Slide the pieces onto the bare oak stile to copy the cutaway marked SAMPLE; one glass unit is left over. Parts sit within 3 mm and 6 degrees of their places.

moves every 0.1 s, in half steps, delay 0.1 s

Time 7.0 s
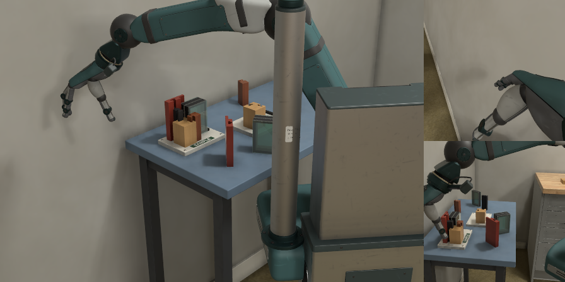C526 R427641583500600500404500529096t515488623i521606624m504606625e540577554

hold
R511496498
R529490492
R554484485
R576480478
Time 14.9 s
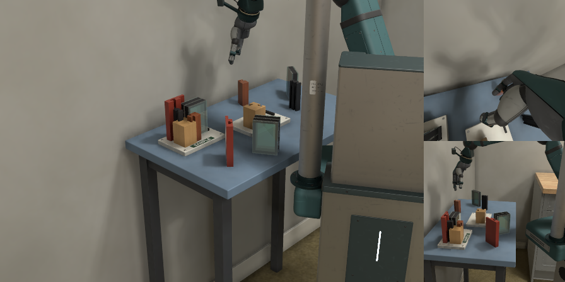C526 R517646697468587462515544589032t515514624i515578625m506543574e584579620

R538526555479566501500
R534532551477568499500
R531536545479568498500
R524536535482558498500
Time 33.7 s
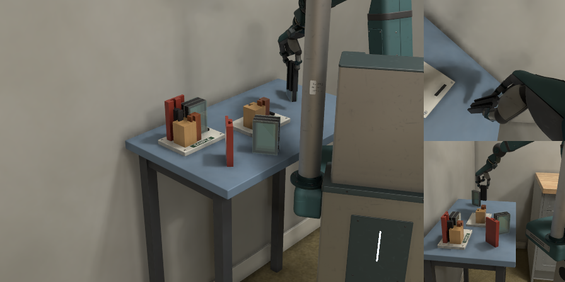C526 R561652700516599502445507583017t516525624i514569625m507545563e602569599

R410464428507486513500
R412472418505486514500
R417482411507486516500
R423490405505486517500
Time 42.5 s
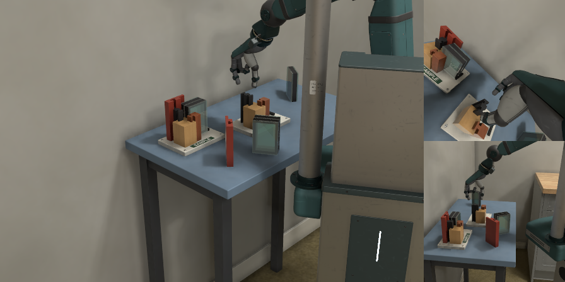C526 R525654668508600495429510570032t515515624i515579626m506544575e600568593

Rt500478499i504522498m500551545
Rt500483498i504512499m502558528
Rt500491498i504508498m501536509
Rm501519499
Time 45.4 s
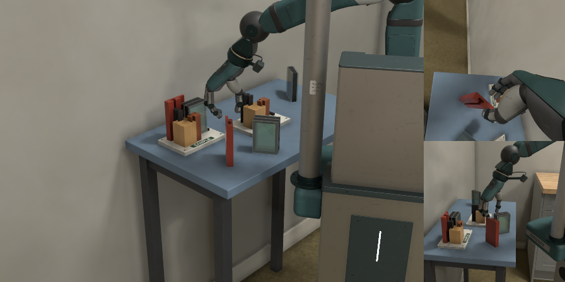C526 R511654616521597514402521503033t515523624i524571626m506571625e608568585

R501536499
R500530500
R500522500
R500518500
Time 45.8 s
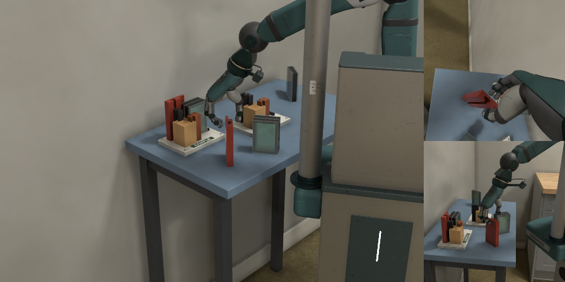C526 R511661616522596514402522503034t515523624i524571626m506571625e605568586

R501514499
R500508500
hold
hold
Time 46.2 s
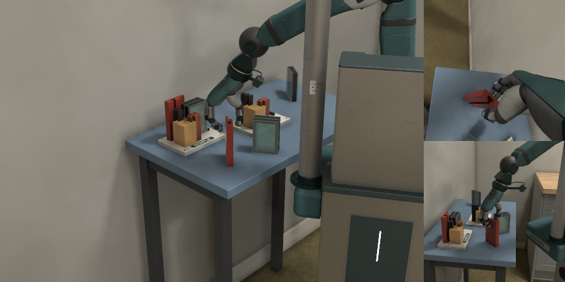C526 R511664616522596514402522503034t515523624i524571626m506571625e604568586

Rt500505500i500494500m500496500
hold
Ri500494500m500496500
Rt500504500i500494500m500496500
Rt500504500i500494500m500496500
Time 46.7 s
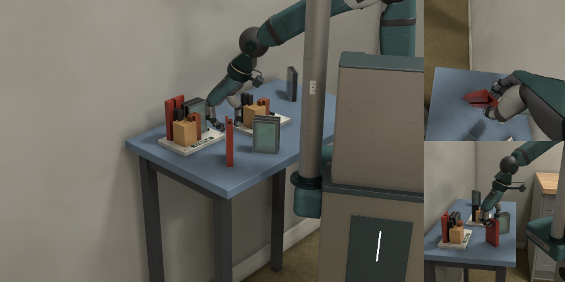C526 R511664616522597514402522503024t515527624i524565626m506567625e604568586

Rt500504500i500494500m500496500
Rt500504500m500496500
Rt500499500i500499499m500496500
Rm500496500
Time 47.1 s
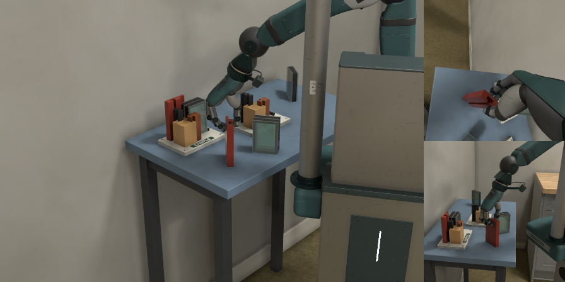C526 R511664616522597514402522503017t515530625i524561626m506563625e604568586

Rm500498500
Rt500510498i499495499m500499499
Rt501520495i498490498m500495498
Rt502527491i497487496m499491496
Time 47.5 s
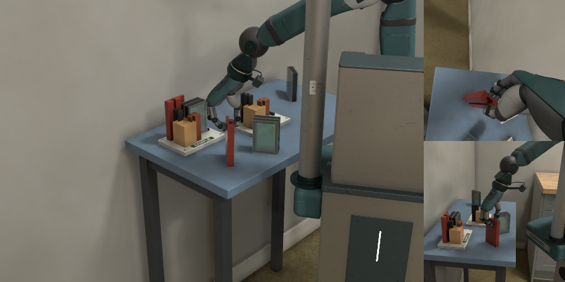C526 R511664616522597514402522503015t515531624i524560626m506561625e604568586

Rt503524491i497486495m499490495
R501498501t503524491i497485495m499489495
R501494501
R500484500t503523492
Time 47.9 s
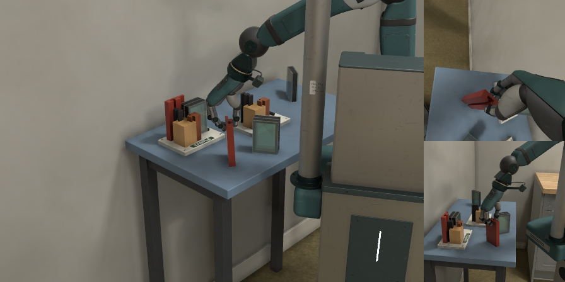C526 R511663616522597514402522503013t515532624i523560626m506561625e604568586

R500470500
R500458500
R503450500
R500446500
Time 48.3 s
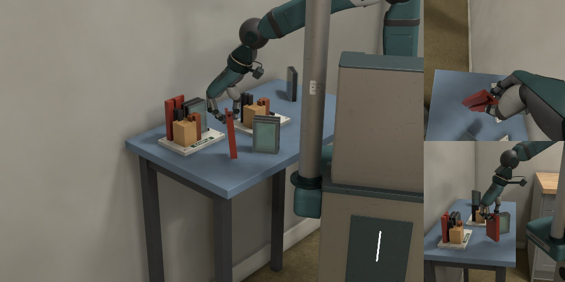C526 R511657616522597514402522503013t515532624i523560626m506561625e606568586

R500456500
R500470500
hold
R500494500
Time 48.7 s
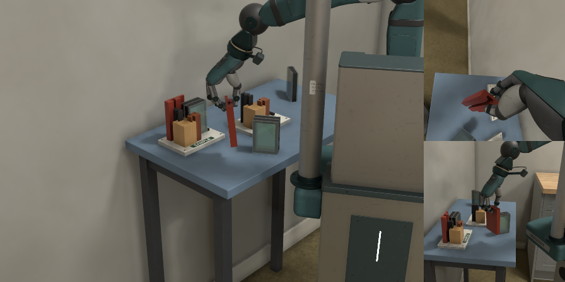C526 R511649616522597514402522503013t515532624i523560626m506561625e609568585

hold
hold
R504486519499506499500
R506472541499512496500
R509460568497518494500
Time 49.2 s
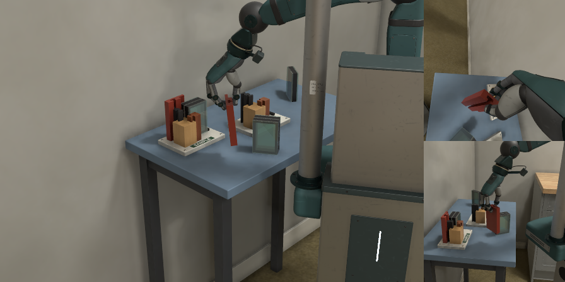C526 R512647618523596513403523506013t515532624i523560626m506561625e609568585

R513456590496526493500
R516458605496530493500t503522492i498484494
R518462610495532494500
R519468614493532493500
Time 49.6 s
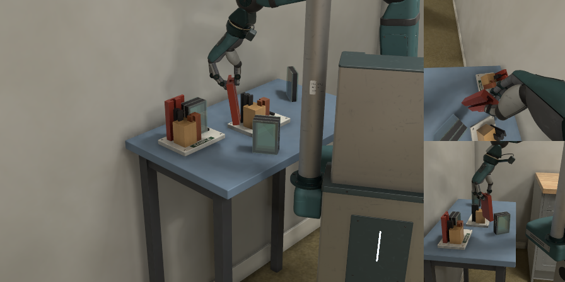C526 R513639633529596506406527521013t515532624i524559626m506561625e604568587

R520472615493534493500
R520480615492536494500
R520484615490538495500
R520490615489540494500
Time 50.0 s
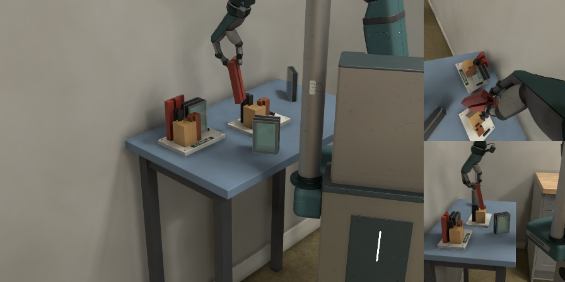C526 R516633655533594493415533541013t515532624i525559626m506561625e595569596

R522498611487540495500
R520508591489536497500
R515514568492532497500
R510514540493522498500
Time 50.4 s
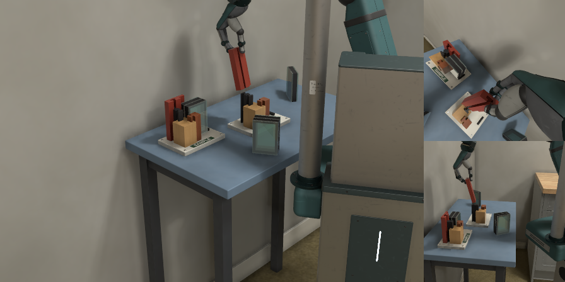C526 R519633678532591474433541562013t515532624i525559626m506561625e584575612

R506512519496512498500
R504506507
hold
hold
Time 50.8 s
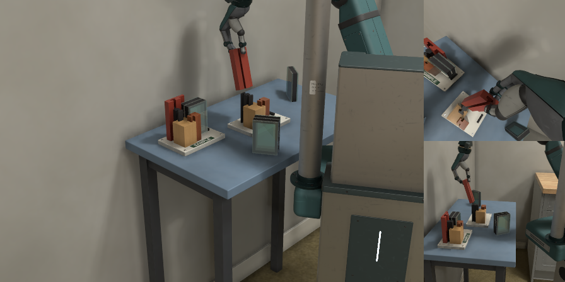C526 R520635682530590469439544566013t515532624i525559626m506561625e583577614

hold
hold
R501506501500504500500i496484493m500490496
R501510501499506501500
R501510501
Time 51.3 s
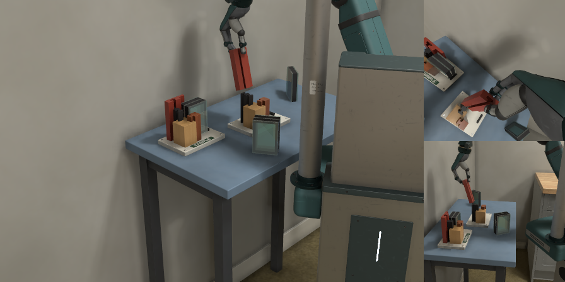C526 R520636682530590468439543567013t515532624i524559626m506561625e583577614

R500508500500502500500
R500508500
R501506499
R502502496
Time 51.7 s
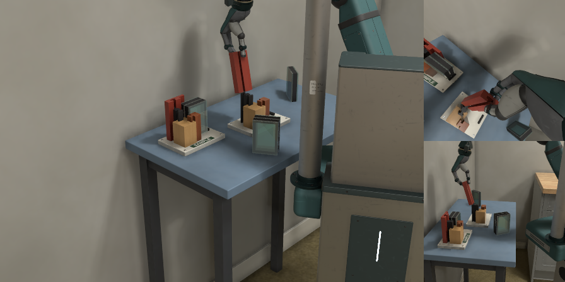C526 R520638682529590467441544568013t515532624i523559626m506561625e583577614

R502500490
R499500487
R495498486
R495500491500500500500
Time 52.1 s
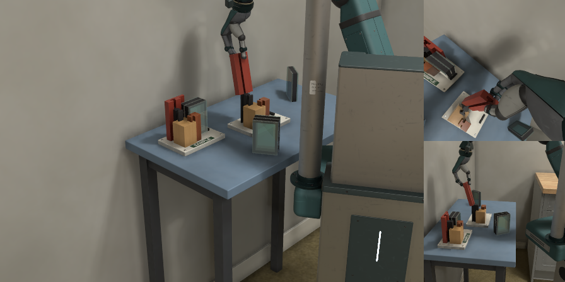C526 R521639681529590467441543568013t515532624i523559626m506561625e584576613

R497502497
R501504504
R501504507
R501504504
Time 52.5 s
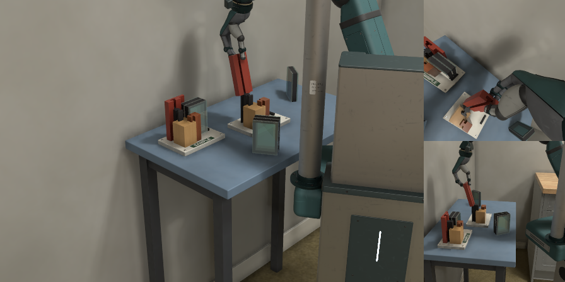C526 R520639680529590468440543568013t515532624i523559626m506560625e584576613

R501502501
hold
hold
hold
R505500490505500506500
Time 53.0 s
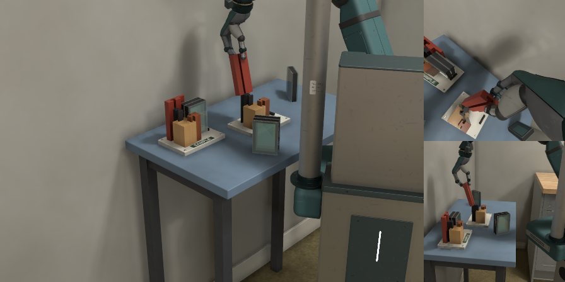C526 R520639681529590468441543568013t515532624i523559626m506560625e583576614

R511500482514500512500
R516498474518502516500
R517500471521502519500
R515498472521502519500
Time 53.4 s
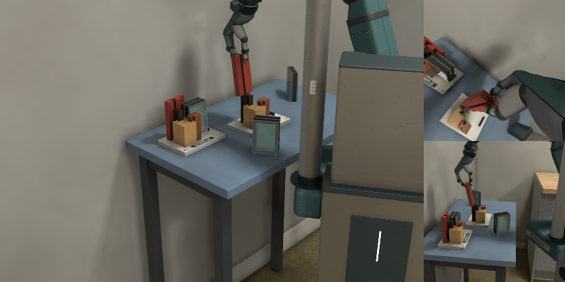C526 R522639678520595476438531572013t515532624i523559626m506560625e592571603

R515496475518500516500
R511494482514500512500
R505496487508500509500
R502504493
